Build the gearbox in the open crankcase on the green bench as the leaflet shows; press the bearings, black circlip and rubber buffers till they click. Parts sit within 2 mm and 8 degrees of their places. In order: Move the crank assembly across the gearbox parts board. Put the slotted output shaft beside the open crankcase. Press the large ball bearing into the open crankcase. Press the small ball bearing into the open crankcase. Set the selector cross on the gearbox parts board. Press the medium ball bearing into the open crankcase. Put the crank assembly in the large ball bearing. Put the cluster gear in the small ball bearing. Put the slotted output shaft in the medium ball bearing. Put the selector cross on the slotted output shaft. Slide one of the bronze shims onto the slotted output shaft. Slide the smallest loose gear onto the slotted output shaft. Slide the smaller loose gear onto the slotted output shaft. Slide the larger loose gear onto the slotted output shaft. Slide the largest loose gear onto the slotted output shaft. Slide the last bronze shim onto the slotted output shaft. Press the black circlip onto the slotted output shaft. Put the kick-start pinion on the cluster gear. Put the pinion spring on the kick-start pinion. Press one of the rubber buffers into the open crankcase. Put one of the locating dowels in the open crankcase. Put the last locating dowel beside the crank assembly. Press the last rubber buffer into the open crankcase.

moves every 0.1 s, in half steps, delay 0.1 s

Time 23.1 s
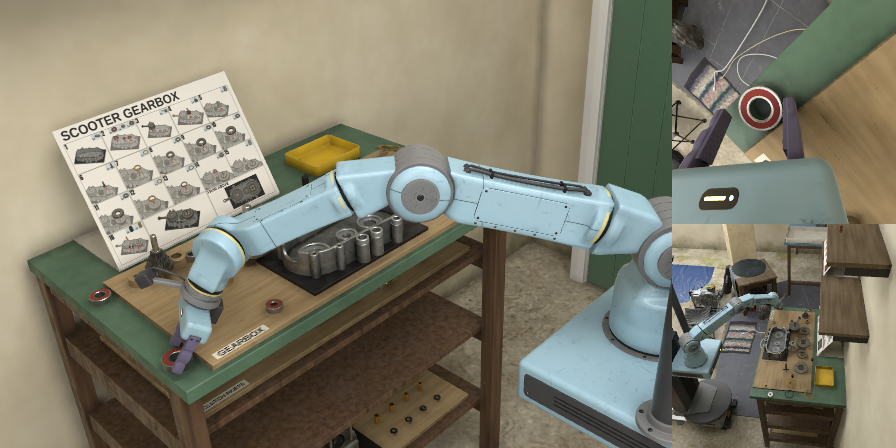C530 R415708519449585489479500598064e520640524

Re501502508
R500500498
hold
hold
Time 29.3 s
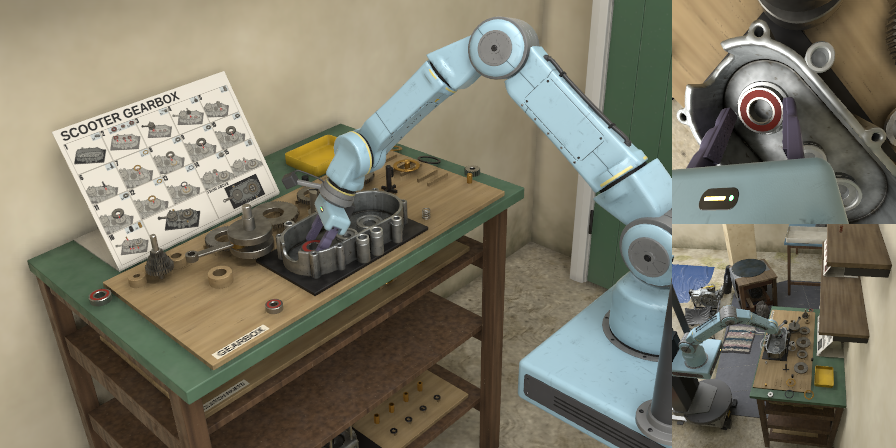C530 R472701586448585489479500598057e561606575

R500466502500500498488
R497446490501500492500
R490430477505500484500
R480438454506500475500
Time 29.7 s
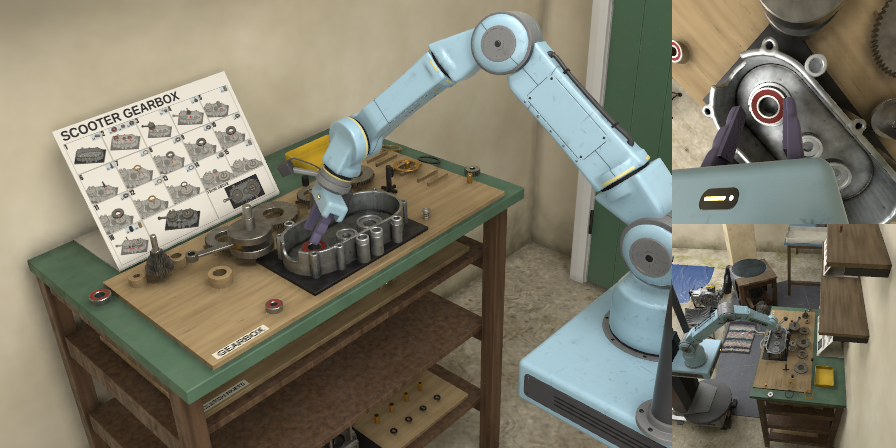C530 R472692585452587489479500598045e562603571

R472460432508500471500
R465488419507500469500
R460506413507500467500e436526429
R461526415507500467500e430544438
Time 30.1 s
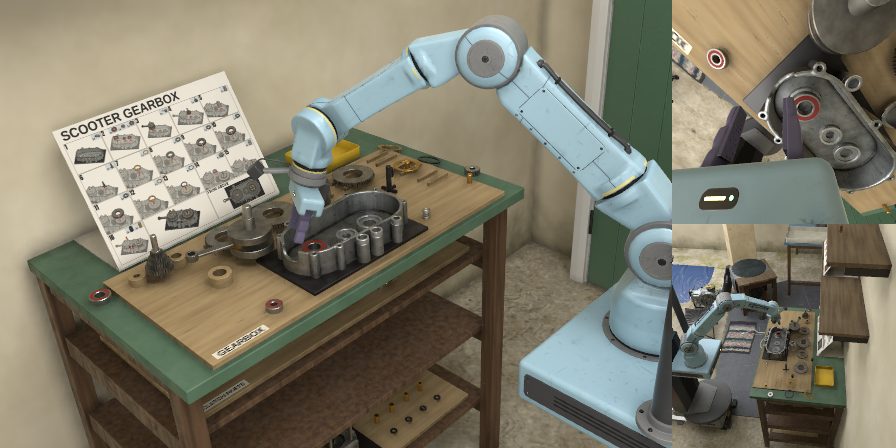C530 R466684572469595493478500598045e552600553

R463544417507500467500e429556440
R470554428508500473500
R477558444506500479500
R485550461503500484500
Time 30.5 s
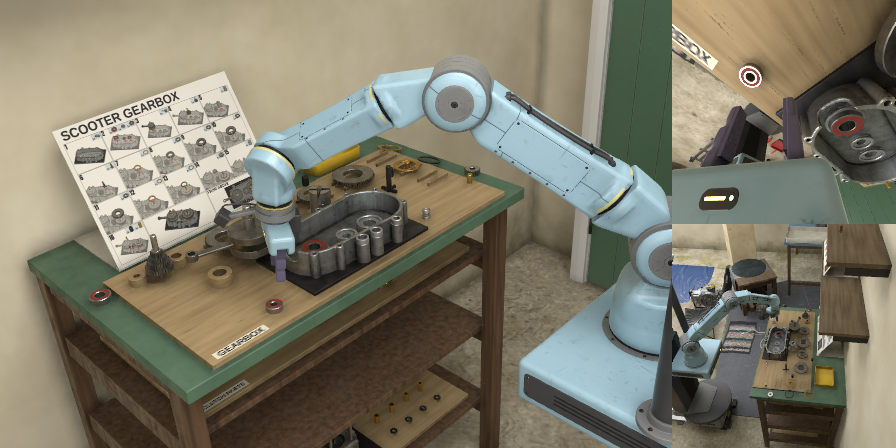C530 R458694553493600499478499598045e537611540

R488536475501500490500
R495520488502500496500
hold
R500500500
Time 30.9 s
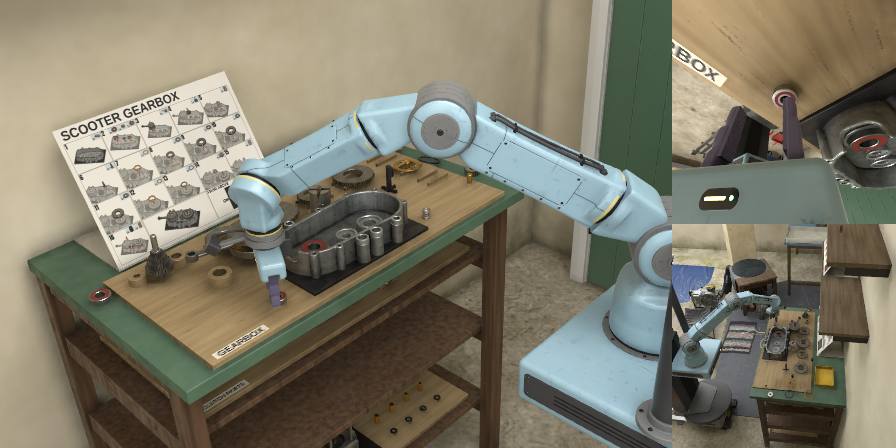C530 R456701548500600501478499598045e531619536

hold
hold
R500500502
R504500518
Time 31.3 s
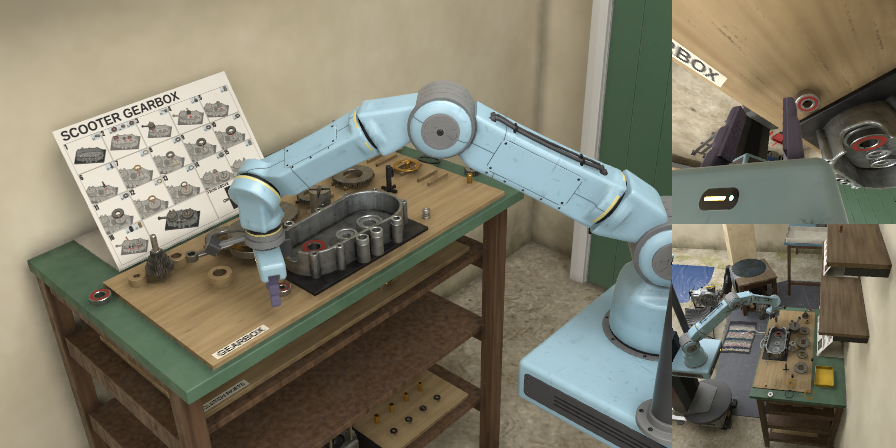C530 R456701548500600501478499598045e531619536

R507498536
R510496547
R510496549
R510498541
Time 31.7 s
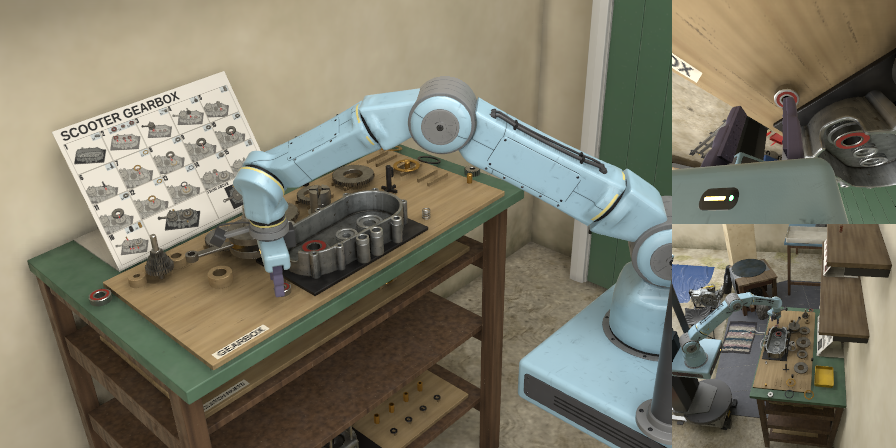C530 R457700556500600501478499598045e531619539

R506498528
R503498512
hold
hold
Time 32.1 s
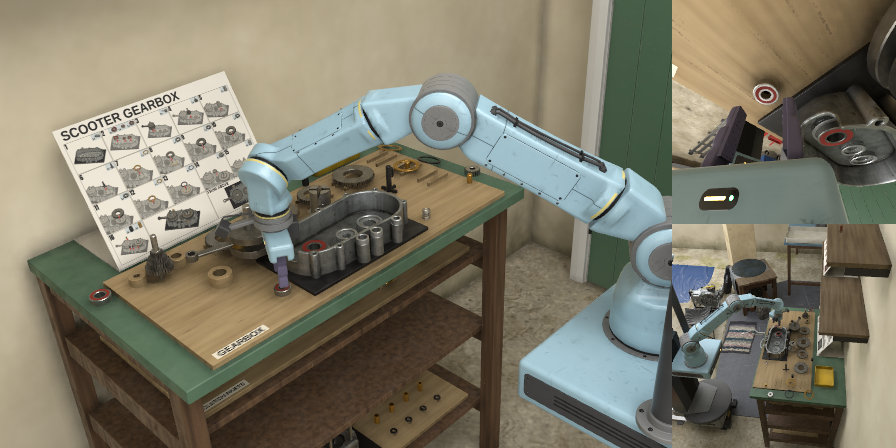C530 R459700561500600501478499598045e532618542

hold
R500516498498500500500
R500532498
R499532494
R501520490
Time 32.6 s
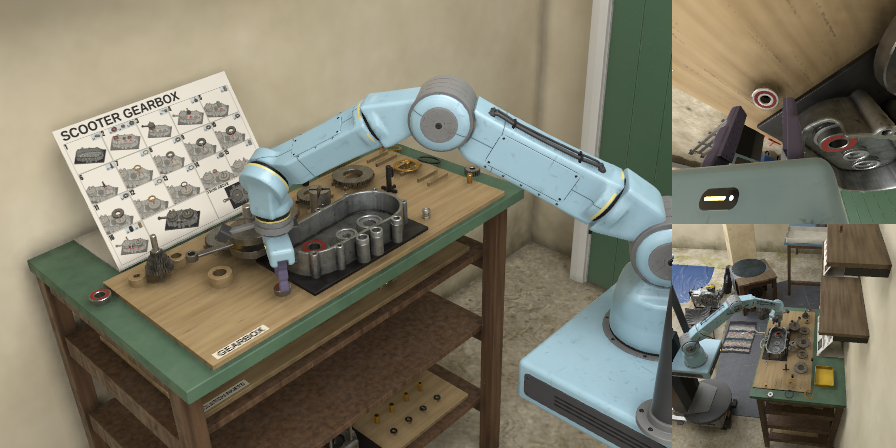C530 R459702561500600500478500598045e532620543

R503510492
R502504498
hold
hold
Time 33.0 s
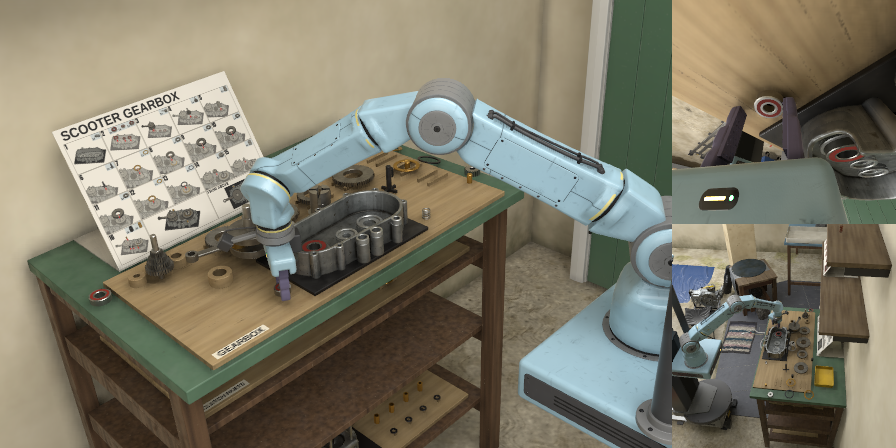C530 R459706560500600500478500598045e531620542

R500500500500500500478
hold
hold
hold
hold
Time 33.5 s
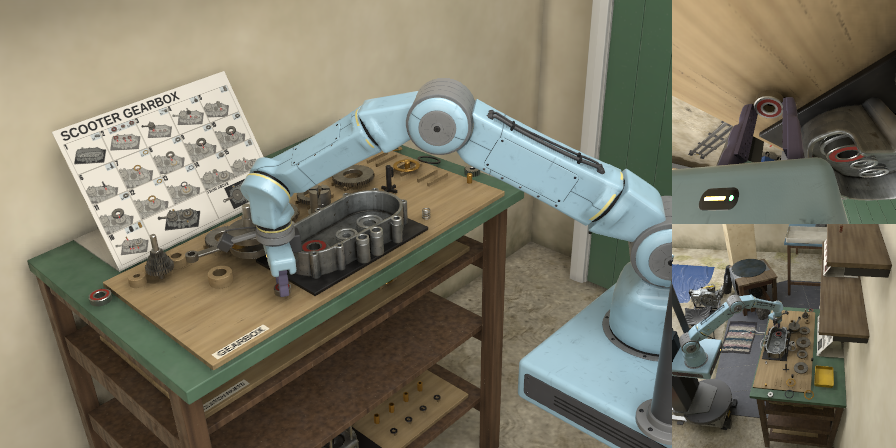C530 R459706560500600500478500598031e531620542

hold
R500488500
R500468500500500500490
R502442504
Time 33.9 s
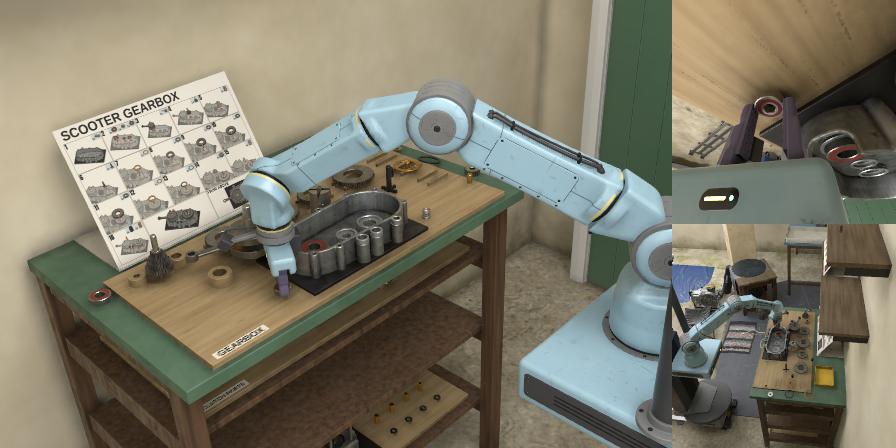C530 R459706560500600500478500598030e531620542

R507418509
R520412522500500498500
R533418539e538458521
R545440558
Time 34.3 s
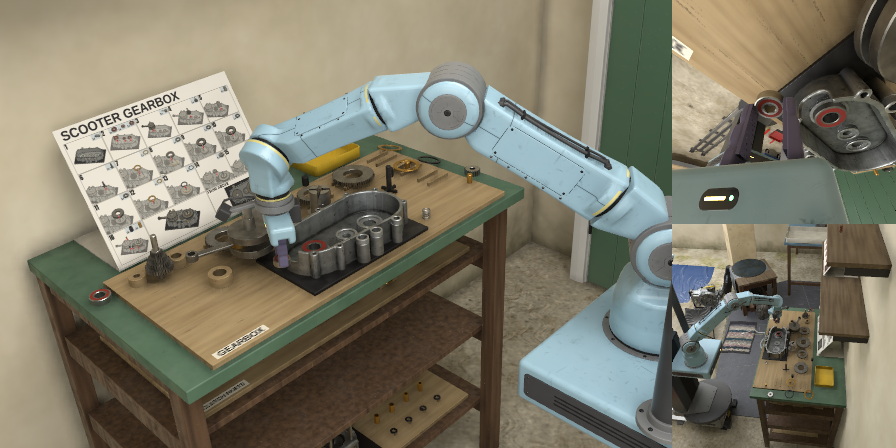C530 R460692561500600500478500598030e536613542

R556466571
R561492577
R563512579
R561530577
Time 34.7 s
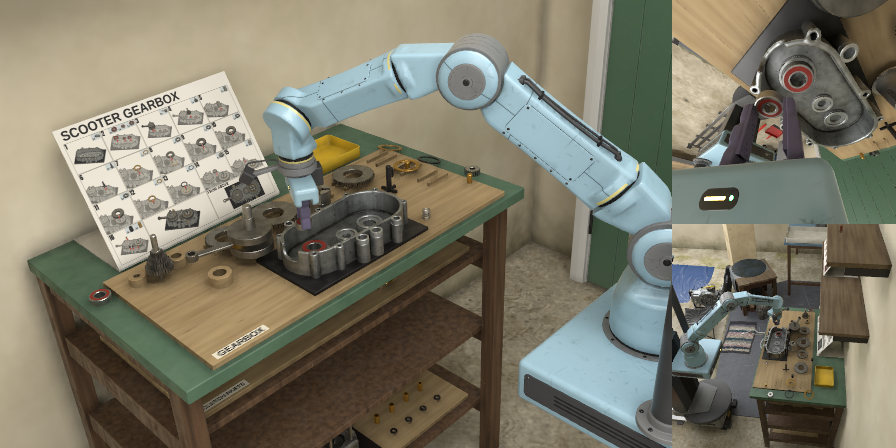C530 R471681574500600500478501598030e545605549

R554544570
R549554562
R540554551
R527546536502500500500
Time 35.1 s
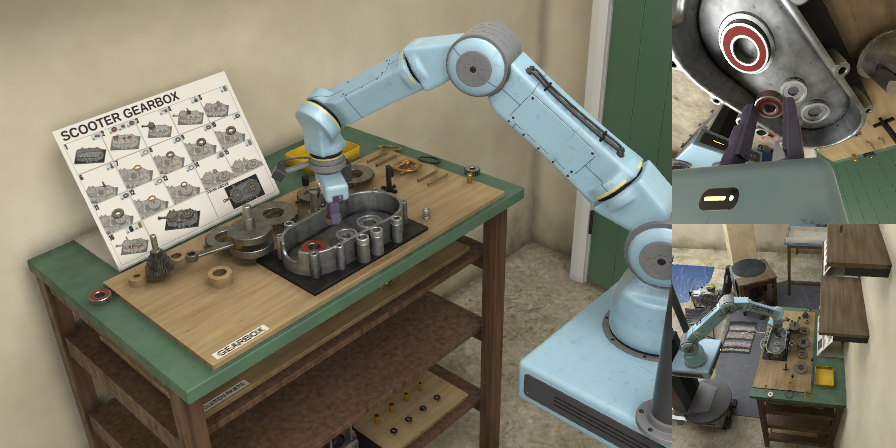C530 R485690592501600499478501598030e550604557

R516534523
R509520511
R504508504
hold
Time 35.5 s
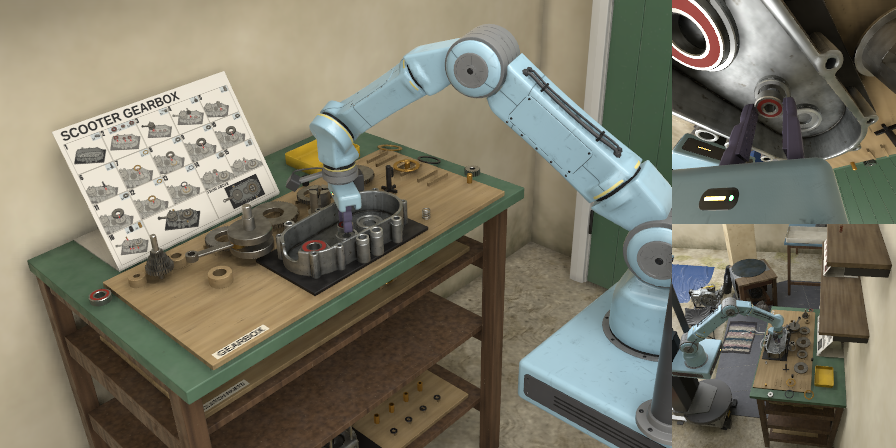C530 R489698598501600500478500598030e550606561

hold
hold
R498500500
R498504500
R500508500498500502500
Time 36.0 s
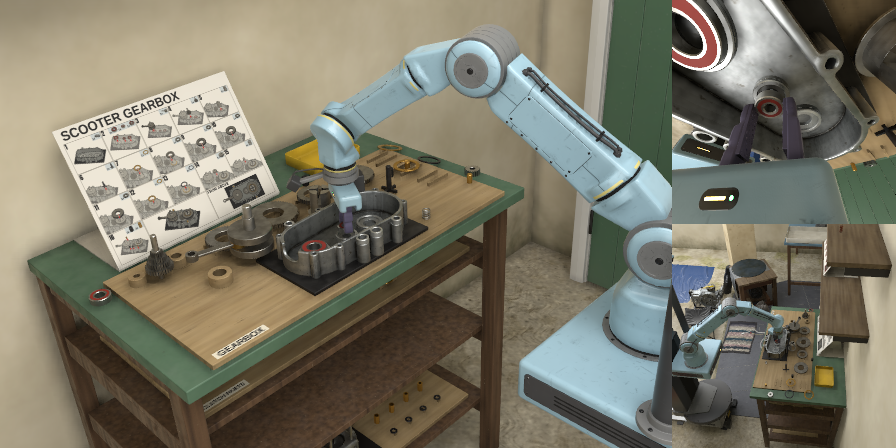C530 R489698598501600500478500598030e550606561

R500510500
R500510500
R500510500
R500510500
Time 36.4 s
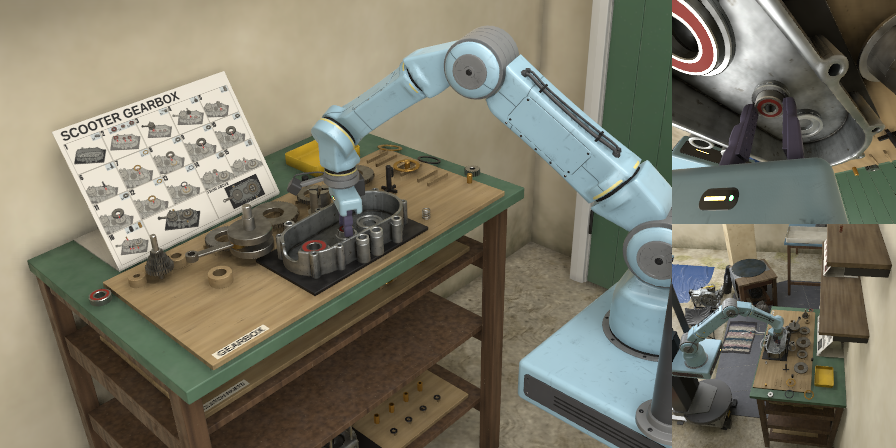C530 R489700598500600499478500598030e550607562

R500512500
R500510500
R500514500
R500516500
R498500500
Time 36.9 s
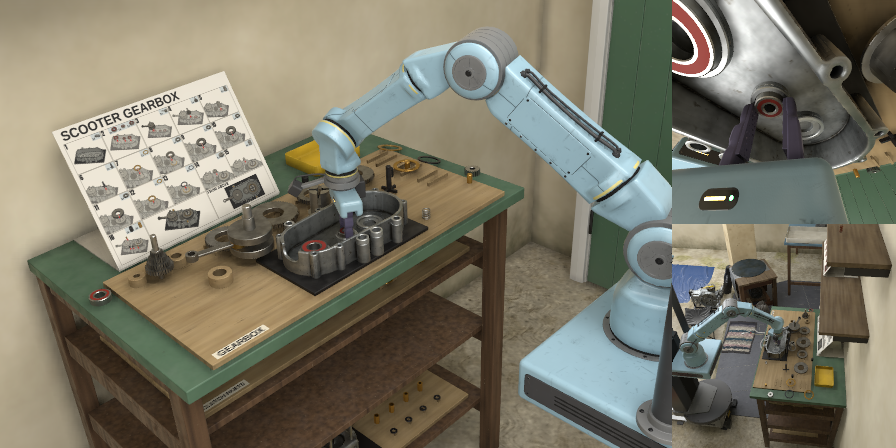C530 R490701598499600499478501598030e549607562

hold
hold
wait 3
R500502500500500500515
R500502500500500500508
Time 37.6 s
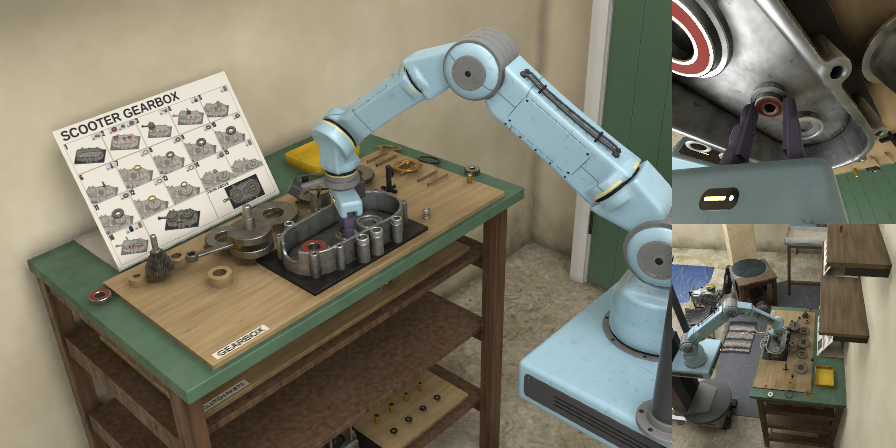C530 R490701598500600499478501598030e549607562

hold
R500500498
hold
R498500500
R498496502
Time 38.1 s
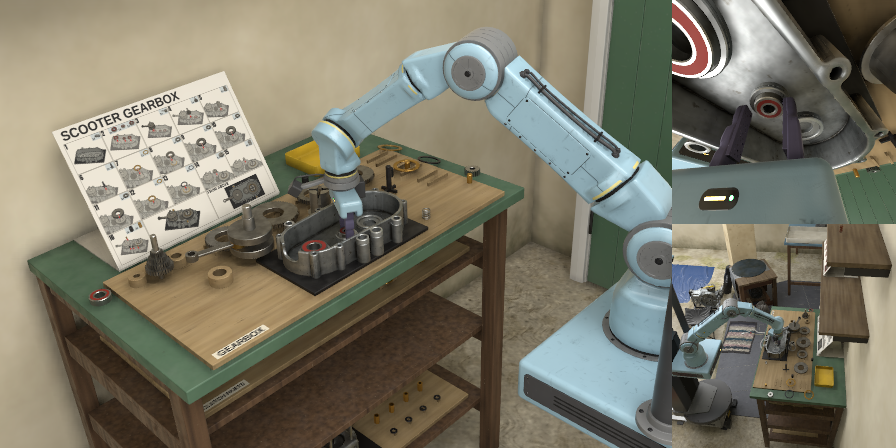C530 R490701598500600499478500598038e549607562

R500480502
R502462504500504500487
R510452517500514500500
R519448534500524500500
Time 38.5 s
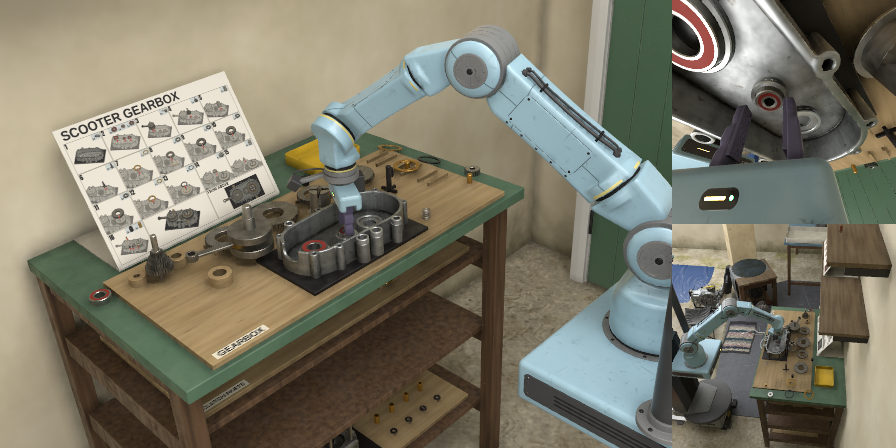C530 R489698598500600499479501598038e550606561

R529460552500532500500
R533476561500534500500
R536488569500536498500
R538496569500534498500
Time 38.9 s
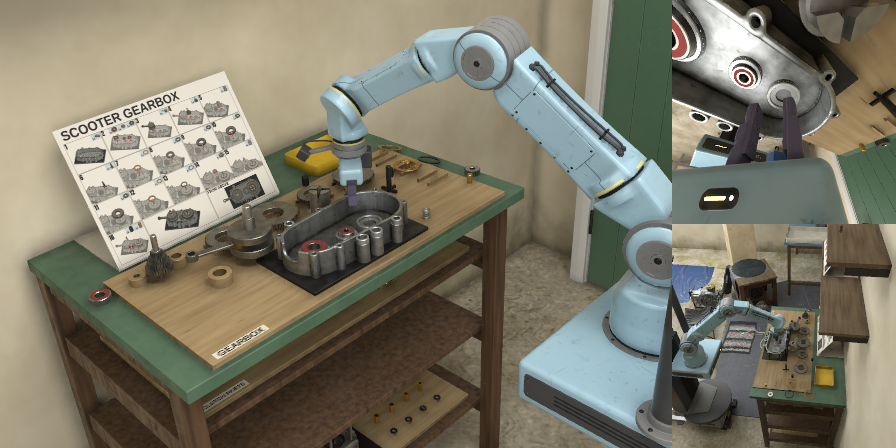C530 R495688609500600500502500600025e554603563

R538498571500534500500
R538500573500534500500
R538500573500534500500
R538502573502534500500
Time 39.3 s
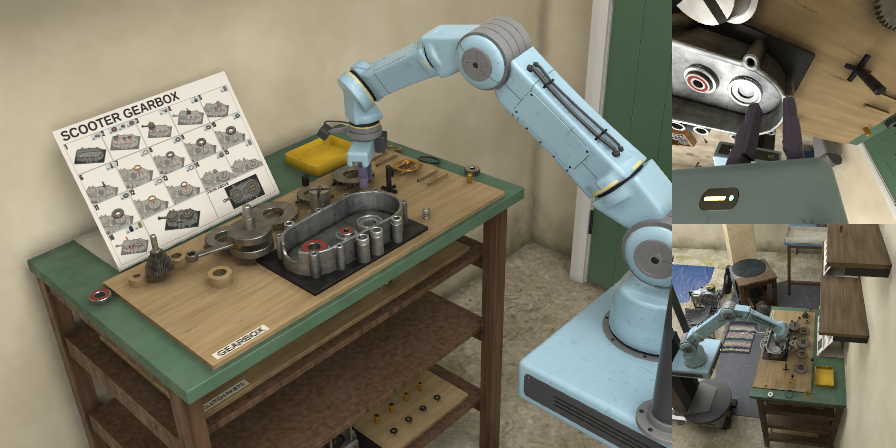C530 R504688624500600499528501596025e556606570

R540502571502536500500e513520539
R540500571500536500500
R536500563500530500500
R527500554500524500500
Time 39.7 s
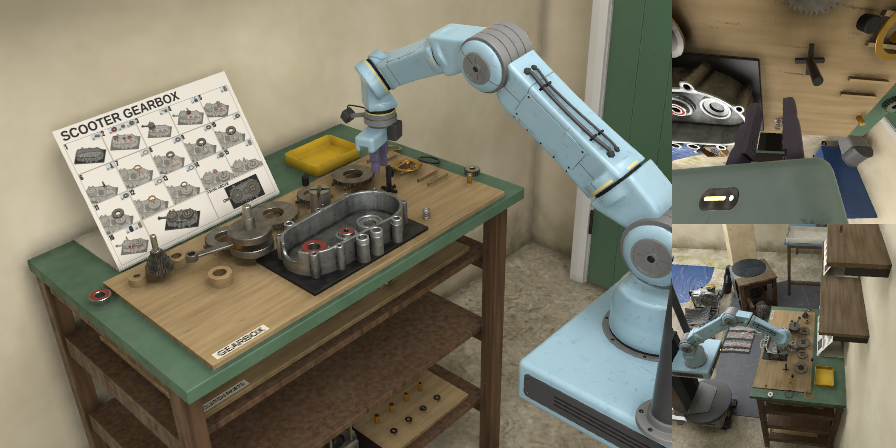C530 R512688640500600500553500585025e559611578

R522500540500518500500
R514500525500512500500
R507500511
R503502506502502500500
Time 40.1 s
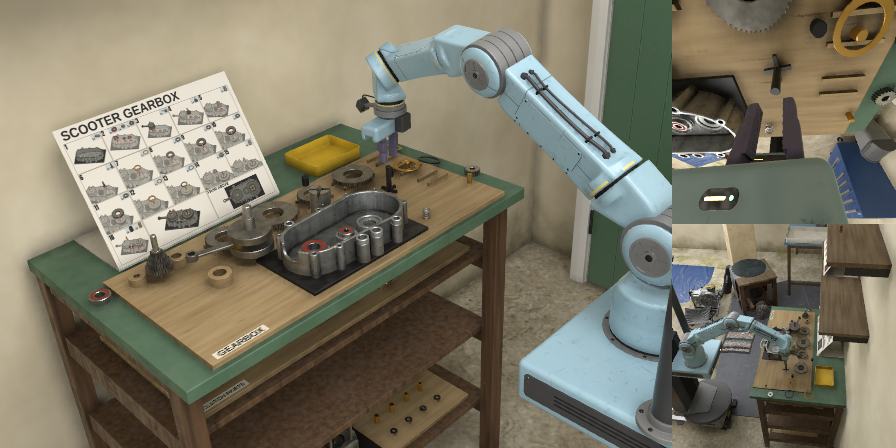C530 R517688649500600500564500577025e560615583

hold
R500500498500500500500
R500502498
R498514498
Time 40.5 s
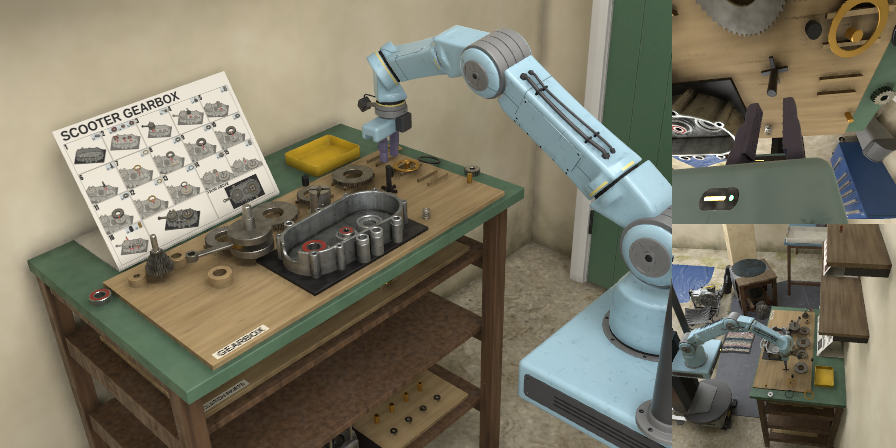C530 R517688650500600500565500576025e560615583

R494528497500502500500
R491530493
R491522491
R496512494
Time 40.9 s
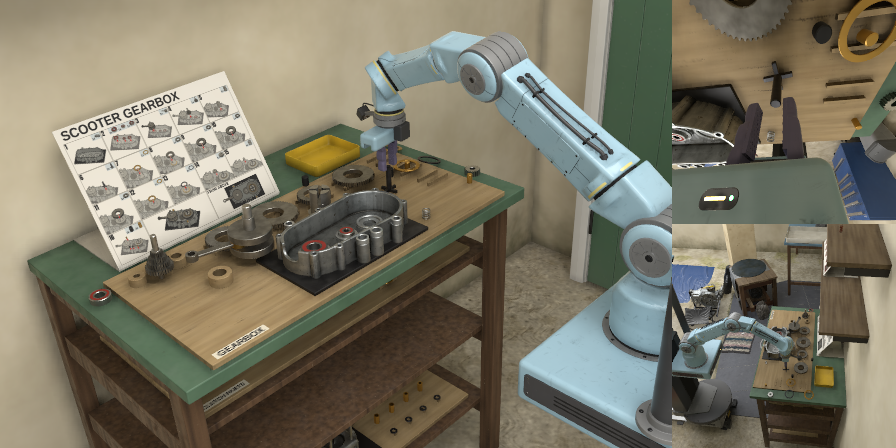C530 R516693649500600500566500575025e558617583

hold
hold
R500500498498500500475
hold
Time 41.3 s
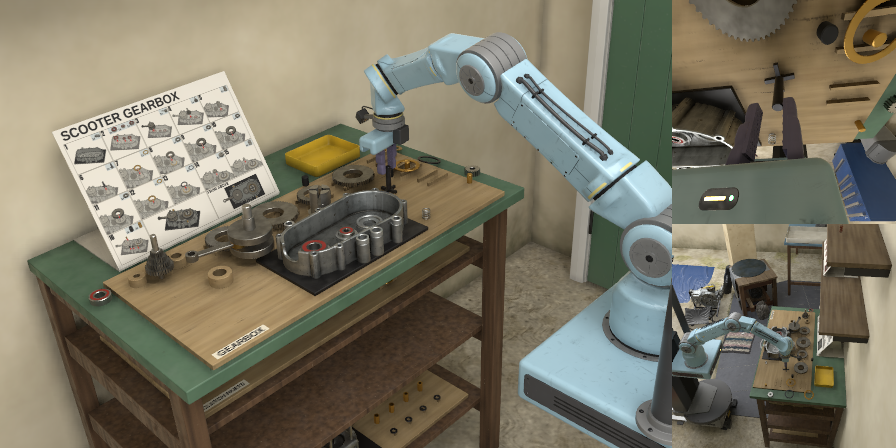C530 R516694648500600500566500575025e558617583

hold
hold
hold
hold
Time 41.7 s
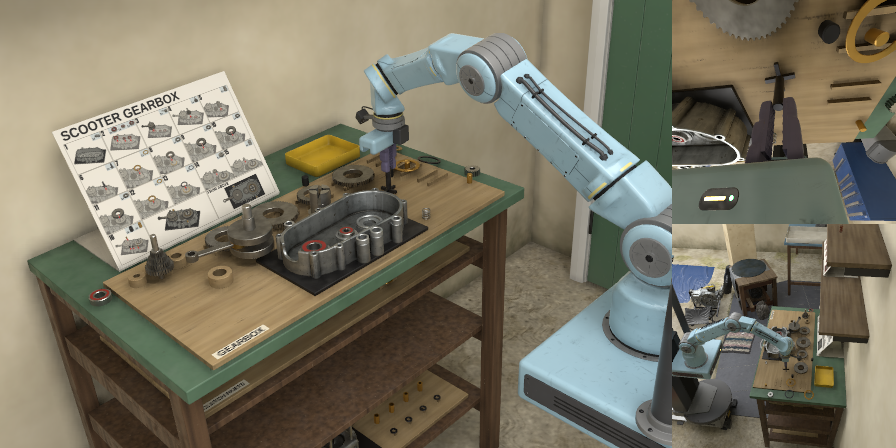C530 R516694648500600499566500575011e558617583

R500498502502500502500
R498488502504502504500
R496474500506502505500
R492468503515502513500
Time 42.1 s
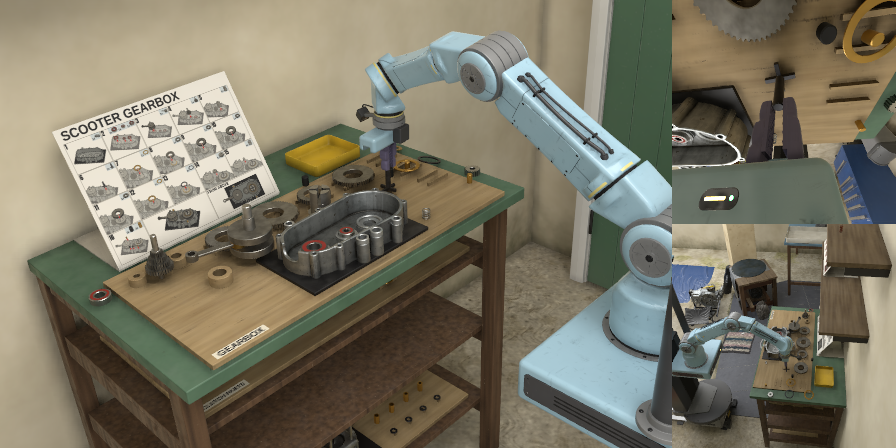C530 R516693648499600501566500575010e558616583

R490470505522504520500
R490472505526504524500
R488472505526504524500
R488472505526504524500
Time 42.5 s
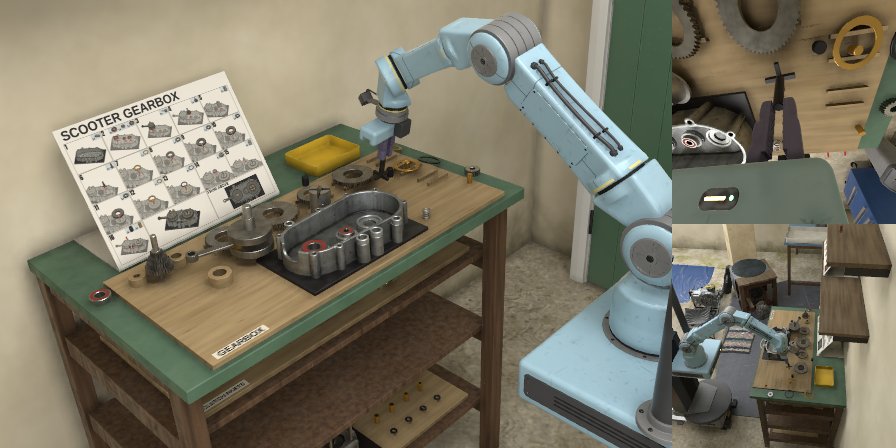C530 R514687649486598516568498573010e562607577

R489472507526504524500
R488472505526502524500
R488472505526502524500
R488472505524502524500
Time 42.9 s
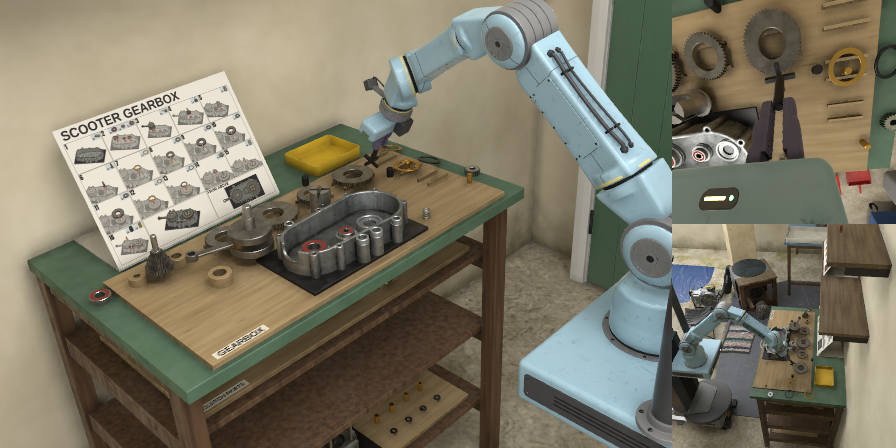C530 R511680651468587537571496570010e567599571

R488470505524504526500
R491468507526504526500
R490470505526504526500
R490470505526502526500
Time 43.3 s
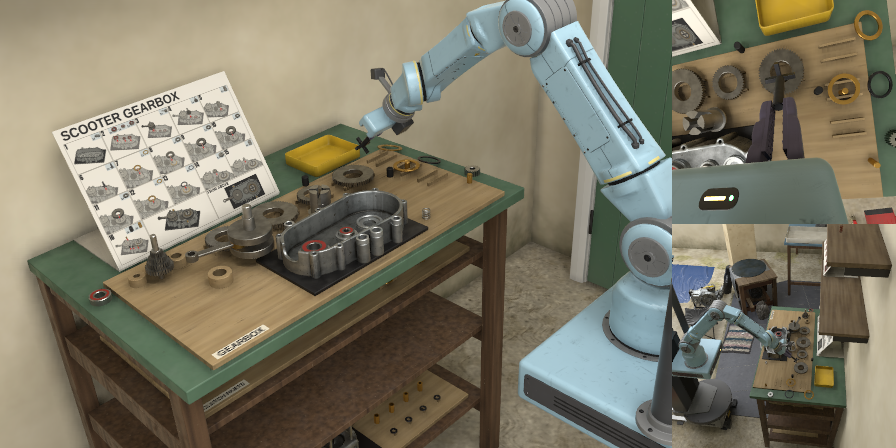C530 R508674652454571553574497568010e573594570

R490470505526502526500e557496535
R493468507526502526500e558502541
R492468505524502524500e552508544
R492470503522500522500e546514542
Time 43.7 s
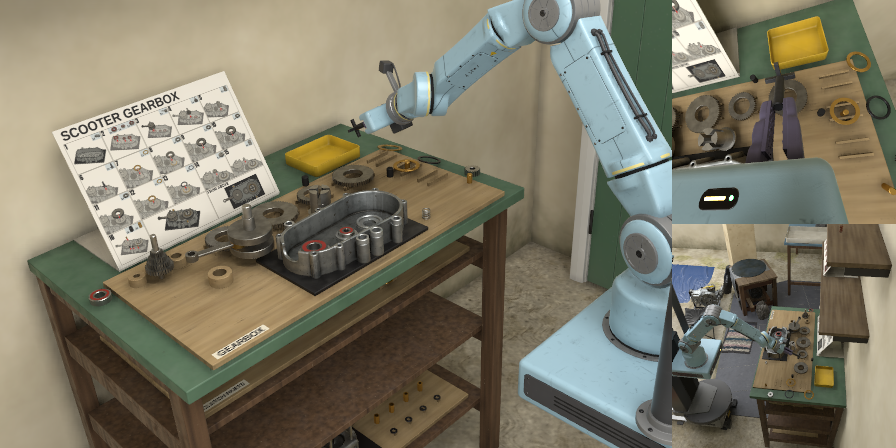C530 R506668653444549566575498566010e584593576

R494476503520500520500e537518537
R494482503515500515500e527516530
R496488500509500509500e518512523
R498494500504500506500
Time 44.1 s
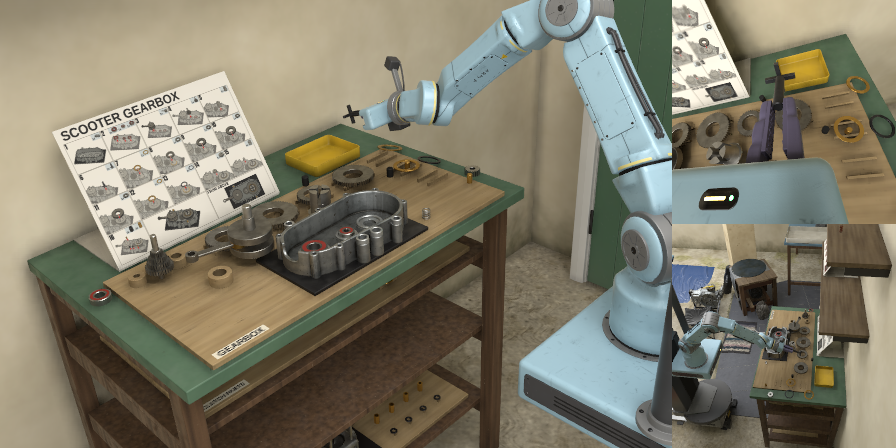C530 R505663653439533572576499565010e592596584

hold
hold
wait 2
B500500502
B500500511
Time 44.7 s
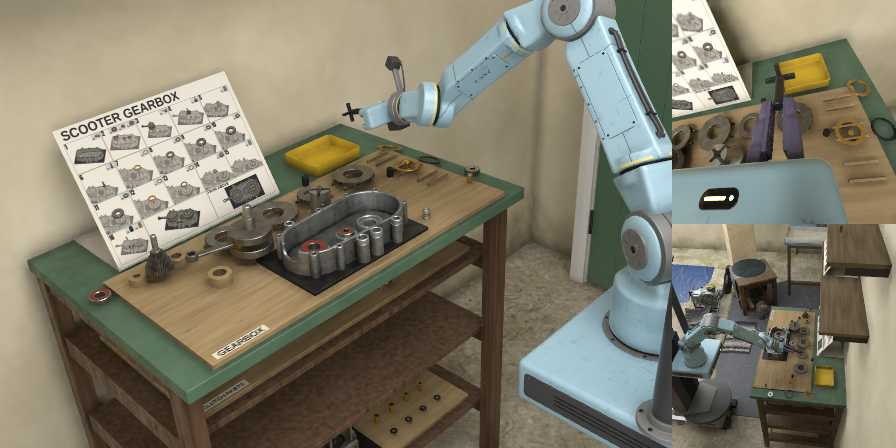C530 R505662653438531572576500565010e594596585

B500500524
B500500537
B500500549
B500500559
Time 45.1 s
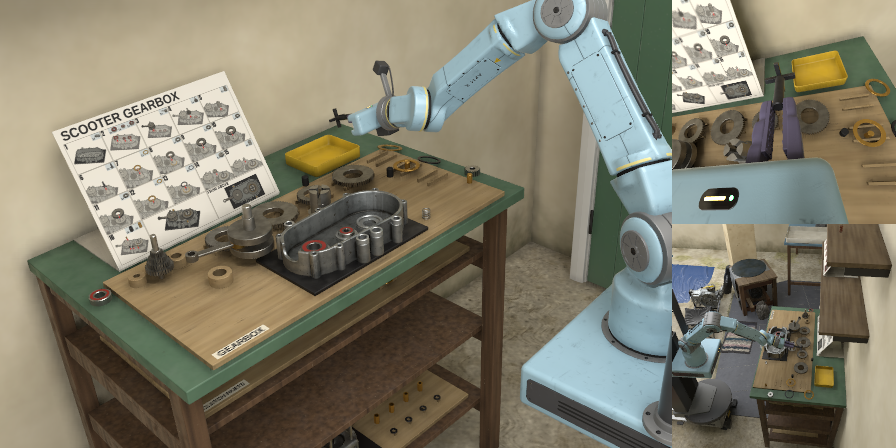C530 R496662645433531568571500570010e589596583

B500500566
B500500572
B500500574
B500500574
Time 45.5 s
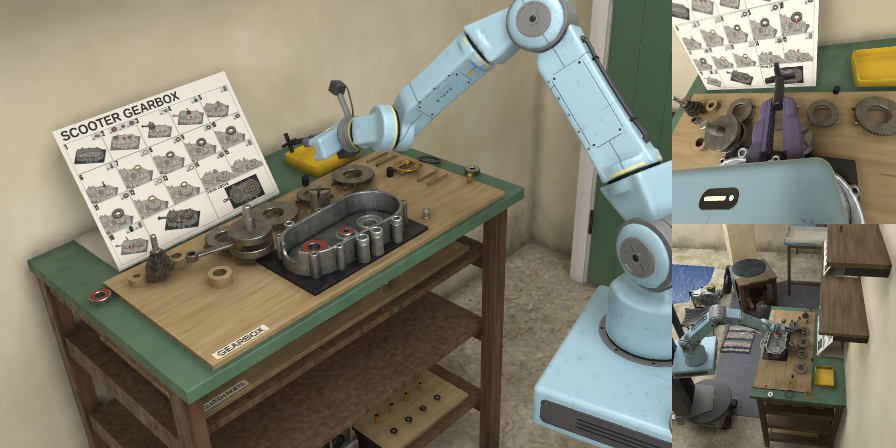C530 R471662616421531553556500583010e575596574

B500500571
B500500566
B500500558
B500500549
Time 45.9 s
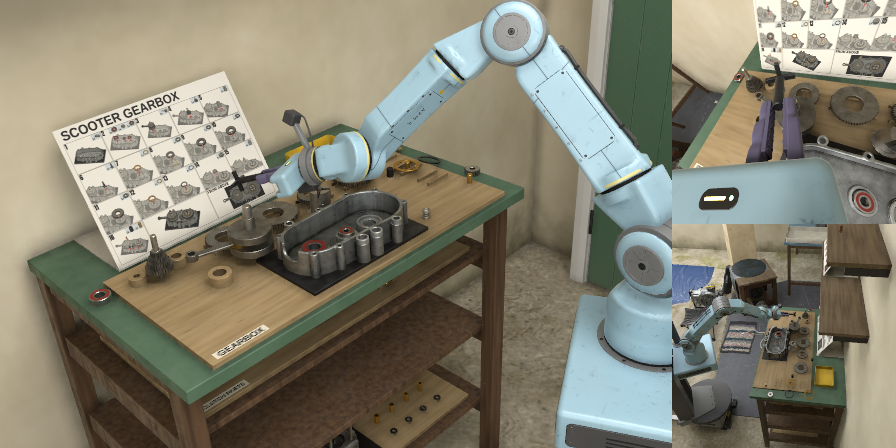C530 R452662580412531535537500593010e562596561

B500500539
B500500527
B500500514
hold
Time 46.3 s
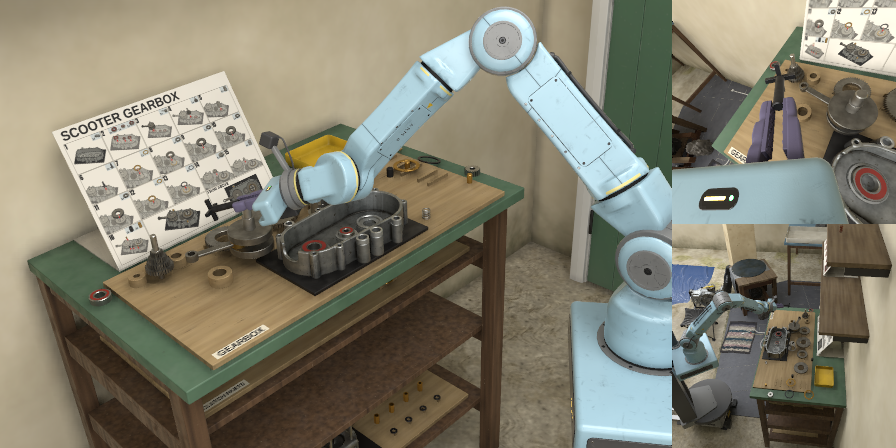C530 R444662557408531524525500597010e556596552

hold
hold
hold
R500502500
R500512500e500512500
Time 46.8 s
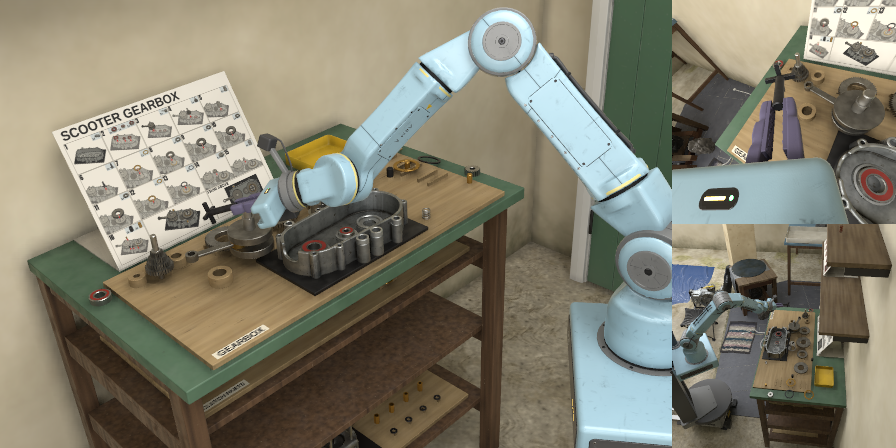C530 R444662556408531523524500597010e556596552

R500528500e500528500
R500542500e500540500
R500544500e498544502
R500542500e500542502
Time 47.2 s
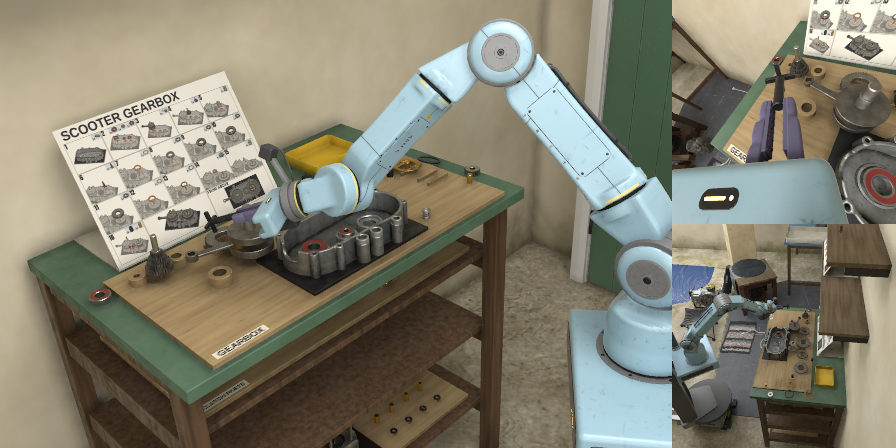C530 R444668556408531523524500597010e555602552

R500532500e504536498
R500514500
hold
hold
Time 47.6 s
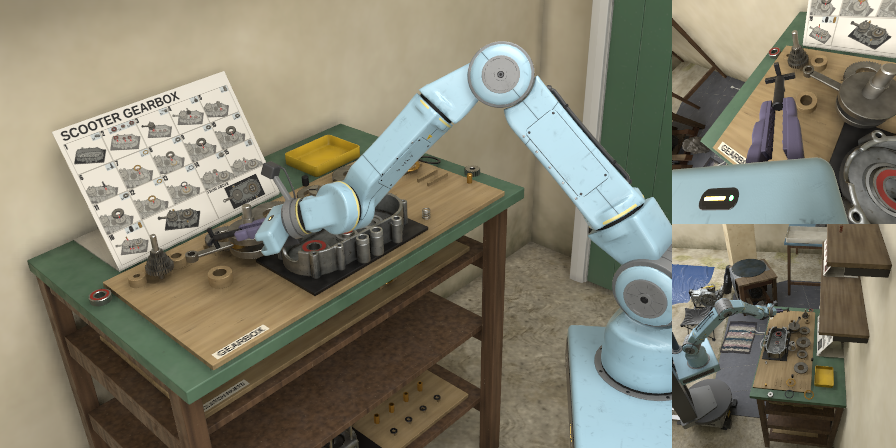C530 R444675556408531523524500597010e556609552

hold
hold
R480510502e485520511
R456520504500500502500e468540521
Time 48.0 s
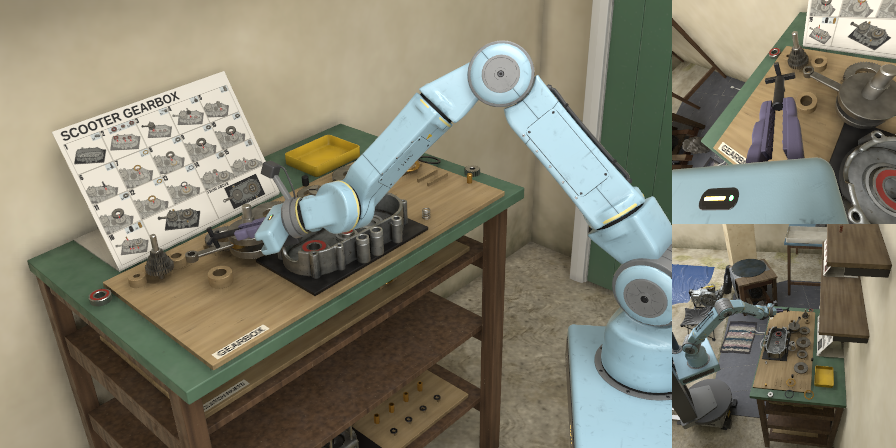C530 R444675556408531523524500597010e556609552

R430530506500500504500e447556517
R416534503e434568506
R406540504500500504500e430576498
R404540506501500506500
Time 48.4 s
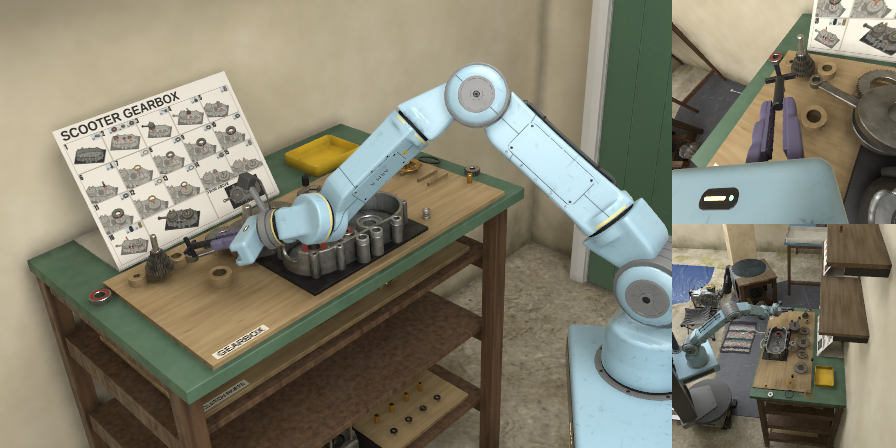C530 R432680557407530523524500597010e545620555

R406540506
R406540506502500504500
R416536505502500504500
R432528506500500504500
